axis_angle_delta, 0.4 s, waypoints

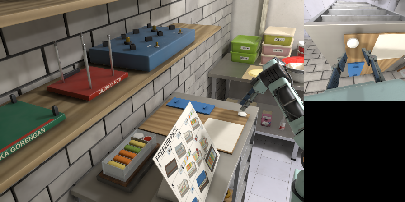R 396 -543 78, 47 13 -87, -27 96 0, 59. Base. Camera 168 881 825, 45 -77 -46, -87 -48 -5

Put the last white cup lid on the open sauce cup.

position: -0.1 0.1 -3.9
